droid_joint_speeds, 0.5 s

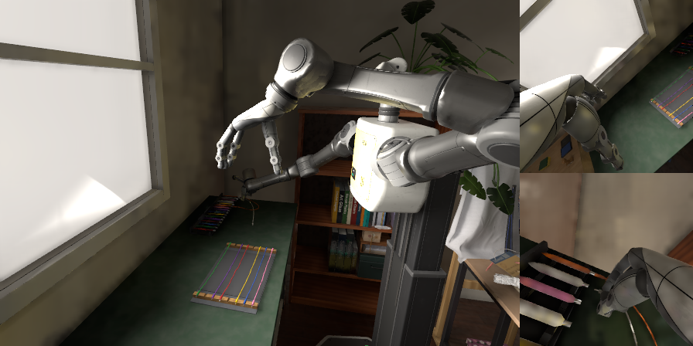R joints 23 52 -32 57 20 -68 120, 594 -731 20, 25 -5 -97, -21 -98 0, 0, tips 18 42 122, 20 57 123, 7 48 69, -11 46 62. L joints 55 112 -26 130 109 -65 27, 482 380 548, 0 0 -100, -94 34 0, 104, tips 9 10 133, 25 -112 135, 6 -113 135, -11 -113 131. Torso joints 829. Base. Camera 451 1007 718, 2 -96 -29, -100 -3 2

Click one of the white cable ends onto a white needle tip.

[-0.04, 0.05, -0.01, 0.03, 0.02, 0.15, -0.15, 1.00, 0.000, 0.000, 0.000, 0.000, 0.000, 0.000, 0.000, 0.000, 0.000, 0.000, 0.000, 0.000, 0.00, 0.00, 0.00, 0.00, 0.00, 0.00, 0.00, 0.00, 0.000, 0.000, 0.000, 0.000, 0.000, 0.000, 0.000, 0.000, 0.000, 0.000, 0.000, 0.000, 0.000, 0.000, 0.000, 0.000]
